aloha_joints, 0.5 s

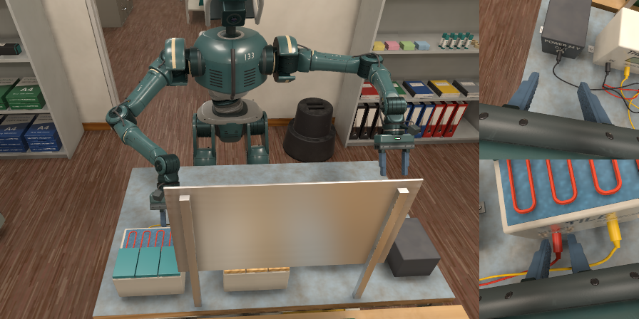R joints 64 38 -70 81 -133 66 45, 636 -232 46, 53 -2 -85, -1 -100 1, 26. L joints 93 77 -92 88 -96 54 11, 562 486 176, 60 -2 -80, -3 -100 0, 60. Torso joints 413. Base. Camera 1342 -88 913, -76 7 -64, 9 100 1
[1.619, 1.343, -1.613, 1.532, -1.677, 0.948, 0.197, 0.54, 1.112, 0.664, -1.223, 1.414, -2.321, 1.156, 0.784, 0.24, 0.413, 0.000, 0.000, 0.000]

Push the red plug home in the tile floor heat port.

[1.619, 1.343, -1.613, 1.532, -1.678, 0.948, 0.197, 0.54, 1.113, 0.662, -1.223, 1.414, -2.325, 1.160, 0.794, 0.00, 0.413, 0.000, 0.000, 0.000]
